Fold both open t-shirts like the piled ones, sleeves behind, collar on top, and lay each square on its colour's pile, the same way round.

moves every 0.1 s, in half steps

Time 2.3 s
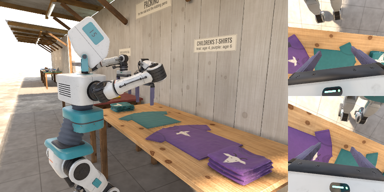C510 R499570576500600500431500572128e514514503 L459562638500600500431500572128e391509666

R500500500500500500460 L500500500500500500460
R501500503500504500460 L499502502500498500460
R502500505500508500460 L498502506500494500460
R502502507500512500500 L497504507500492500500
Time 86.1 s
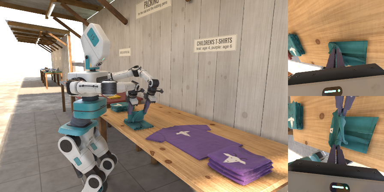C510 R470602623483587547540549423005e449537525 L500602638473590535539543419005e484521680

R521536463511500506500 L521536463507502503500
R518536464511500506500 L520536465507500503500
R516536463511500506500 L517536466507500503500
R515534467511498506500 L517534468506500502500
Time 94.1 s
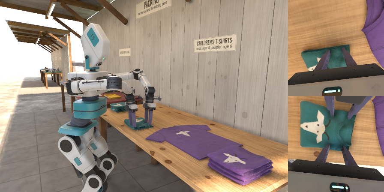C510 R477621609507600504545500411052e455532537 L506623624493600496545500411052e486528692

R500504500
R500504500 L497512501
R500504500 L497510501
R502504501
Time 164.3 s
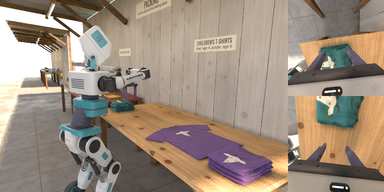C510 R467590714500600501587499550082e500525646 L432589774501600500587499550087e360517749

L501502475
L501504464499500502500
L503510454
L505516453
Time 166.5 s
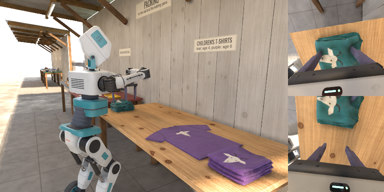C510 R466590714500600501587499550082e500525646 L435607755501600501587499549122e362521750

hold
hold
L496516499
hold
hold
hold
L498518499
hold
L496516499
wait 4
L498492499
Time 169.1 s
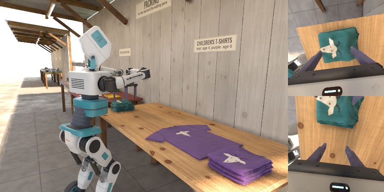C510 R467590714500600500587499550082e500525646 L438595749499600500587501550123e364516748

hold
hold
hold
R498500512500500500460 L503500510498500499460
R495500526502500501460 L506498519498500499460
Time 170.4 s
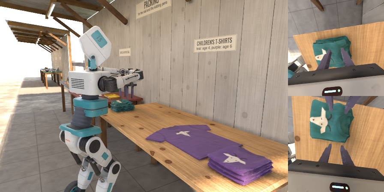C510 R462593736496600504587502550039e486528661 L442594766500600492587504550043e371521748

R495516535 L510506523498500499500
R496520528504500501500 L509516521498500499500
R496530522503500503500 L506526517498500499500
R500538517 L506532513497500501500
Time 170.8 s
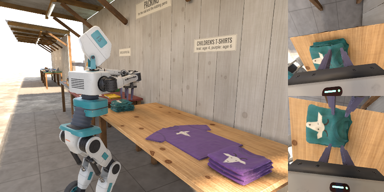C510 R461599742493600505587503550039e481532665 L444598770500599490587505549038e375525747

R499534513501500503500 L505530508
R499526508 L502522505
R499514504 L501510503
hold
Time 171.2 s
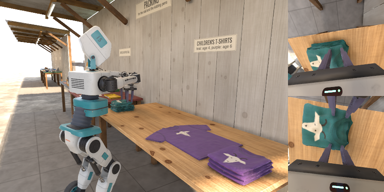C510 R461603744493600505587504550039e480536666 L445602771500599490587506549038e377528747

hold
hold
R500502500 L500504500
R500506500 L500510500
R500508500 L500514500
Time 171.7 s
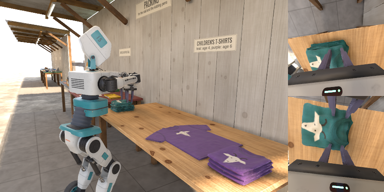C510 R461604744493600505587504550039e480536666 L445604771500599490587506549038e377529747

R500508500 L500514500
R500506500 L501514498
R500506500 L501516498
L500514500
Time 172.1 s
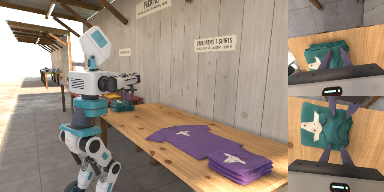C510 R461605744492600505587504550039e480536666 L445606771500599490587505550038e377530747

hold
R502502501
L498506499
R500504500
L500504500
hold
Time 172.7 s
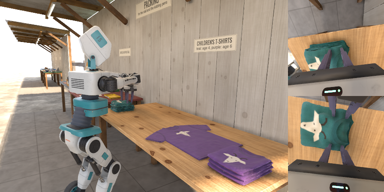C510 R461605744492600505587504550039e480537666 L445606771500599490587505550038e377530747

L500506500
hold
hold
R502504501
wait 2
R500502500500500500497
R500502500500500500496
R499502502500500500490
hold
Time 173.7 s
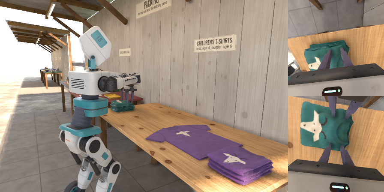C510 R461605744492600506587504550032e480537666 L445606771500599490587505549038e377530747

hold
R500502500500500500509
R500502500
hold
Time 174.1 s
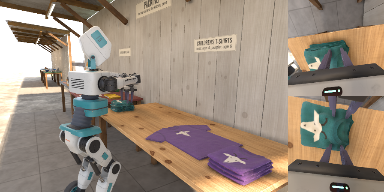C510 R461606744492600506587504550038e480537666 L445606771500599490587505550038e377530747

hold
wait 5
R500504500
hold
R501504503
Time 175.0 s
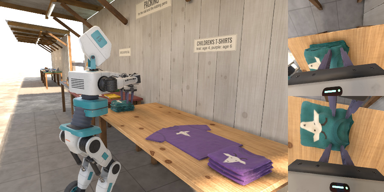C510 R461606744492600506587504550038e480537666 L445606771500599490587505549038e377530747

hold
R500504500
R500504500
R500504500 L498508499
hold
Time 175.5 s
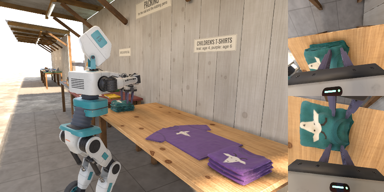C510 R461606744492600506587504550038e480537666 L445606771500599490587505550038e377530747

hold
L500506500
R499502502500500500492 L500506500500500500492
R499504502
hold
R500504500 L500508500500500500492
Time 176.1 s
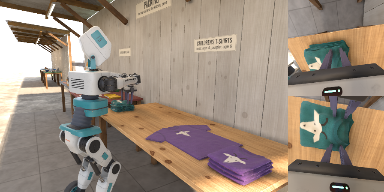C510 R461607744492600506587504550030e480537666 L445607771500599490587505550023e377530747

R500504500500500500492 L500504500
L500504500500500500492
R502504501501500498492 L500506500
L500506500500500500493
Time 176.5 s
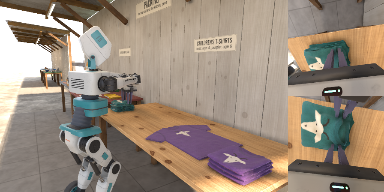C510 R461607744492600506586504550017e480537666 L445607771500599490587505550010e377530747

R504506501500502500493 L500506500
L500508500499500502496
R504506501498500499494
L500508500500500500497
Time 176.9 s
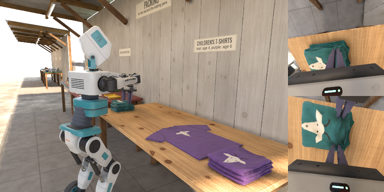C510 R461607744492600506586504550011e480537666 L445607771500599490587505550005e377531747

hold
hold
R504506501501502498496
hold
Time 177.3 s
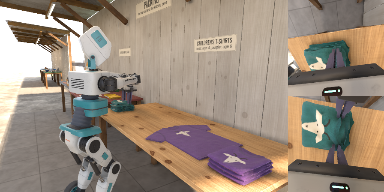C510 R461606744492600506587504550011e480537666 L445607771500600490587505550005e377530747

hold
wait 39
R504496501498500499500 L500496500
R502482501498498499500 L499482497501500498500
R501472498501500498490 L497472497
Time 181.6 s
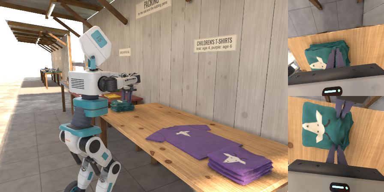C510 R461605744492600505586504550010e480536666 L444605771500600490587505550005e376529747

R495464496 L495462496501500496500
R493460495501500496500 L493458495501502496500
R491458495501500496500 L491458495501502496500
R488460493501500496500 L489460494501500496500
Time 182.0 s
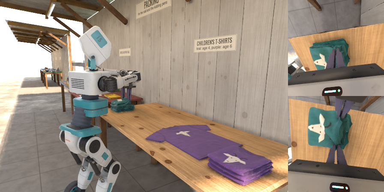C510 R459596743495600507587501550008e481531665 L443596770503600492587501549005e371524748

R488460493503500497500 L486462492
R485462490504502495500 L482464491501500496500
R481464488502500494500 L483464489502500494500
R477466487501500496500 L479466488502500494500
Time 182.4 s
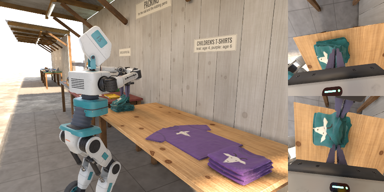C510 R456588741499600509587496550008e482526664 L440588768507600494587497549005e364519749

R475468486501500496500 L475468486501500496500
R475472486502500494500 L475470486501500496500
R475476486502500494500 L475476486501500496500
R481482488 L479482488501500496500
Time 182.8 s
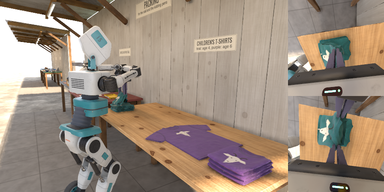C510 R450581738503599511587492549008e481521663 L434581765510599495587493549005e354516750

R488488491501500498500 L486488492
R495494496 L493494495
R498498499
hold
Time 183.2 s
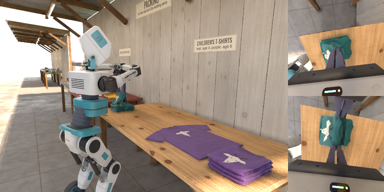C510 R449579736503599511587491549008e481520662 L432580764511599496587493549005e351515750

hold
hold
R501504503503498499500 L503506503503496497500
R505510504 L506510507504494495500
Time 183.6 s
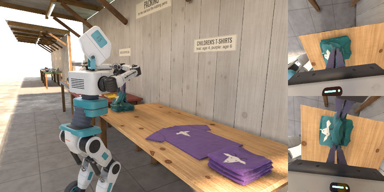C510 R449580737504599512586491550008e481520662 L432580764512599497586491550005e351515750

R509518505504498495500 L508516507505496493500
R510522508505500493500 L510522508505498493500
R509522510505502491500 L511522511505500491500
R511522511505502491500 L513522511505502491500
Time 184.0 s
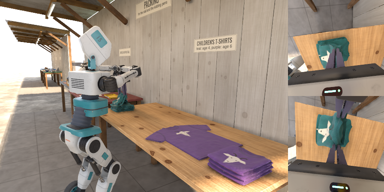C510 R451584738508599515586485549008e482521662 L435584766517599500585485551005e349517751

R511522511505500491500 L512522509505500491500
R510524508505500493500 L512524509505500491500
R510524508505502491500 L512524509505502491500
R512520509505502491500 L511522511504502491500
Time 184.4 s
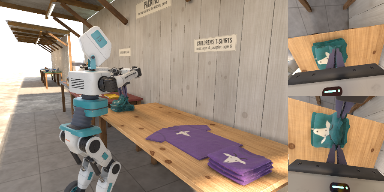C510 R453589740515597519585478548008e482523663 L437590768523597504584478550005e348520752

R508516507505502493500 L510516508503500493500
R507512505 L507512505502500494500
R504506501501500498500
R502502501
